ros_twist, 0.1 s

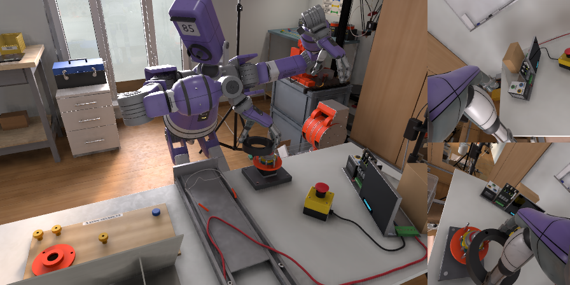R 464 30 178, 0 0 -100, 53 85 0, 96, tips 14 -14 122, 21 101 126, 4 101 126, -13 97 122. L 380 372 335, 0 0 -100, -94 -34 0, 96, tips 15 12 123, 21 -106 124, 4 -106 125, -13 -107 122. Base. Camera 1212 -469 688, -79 35 -50, 41 91 -1

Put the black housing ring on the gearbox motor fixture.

right_twist: {linear: {x: -0.039, y: 0.133, z: -0.070}, angular: {x: 0.04, y: 0.00, z: 0.19}}
right_gripper: {position: 0.085}
right_thumb: {thumb_x: 0.000, thumb_y: 0.000, thumb_z: 0.000}
right_index: {index_x: 0.000, index_y: 0.000, index_z: 0.000}
right_middle: {middle_x: 0.000, middle_y: 0.000, middle_z: 0.000}
right_ring: {ring_x: 0.000, ring_y: 0.000, ring_z: 0.000}
left_twist: {linear: {x: 0.000, y: 0.000, z: 0.000}, angular: {x: 0.00, y: 0.00, z: 0.00}}
left_gripper: {position: 0.096}
left_thumb: {thumb_x: 0.000, thumb_y: 0.000, thumb_z: 0.000}
left_index: {index_x: 0.000, index_y: 0.000, index_z: 0.000}
left_middle: {middle_x: 0.000, middle_y: 0.000, middle_z: 0.000}
left_ring: {ring_x: 0.000, ring_y: 0.000, ring_z: 0.000}
cmd_vel: {linear: {x: 0.000, y: 0.000}, angular: {z: 0.00}}
